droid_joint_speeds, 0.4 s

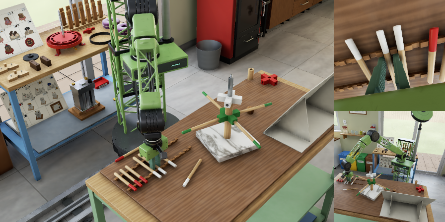R joints 19 52 82 0 47 -40, 943 -307 835, 0 0 -100, 35 -94 0, 18. Torso joints 588. Base. Camera 2073 -717 1972, -75 31 -58, 41 91 -4

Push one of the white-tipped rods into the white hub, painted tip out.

[0.00, 0.00, 0.00, 0.00, 0.00, 0.00, 0.99, 0.000, 0.000, 0.000, 0.000]
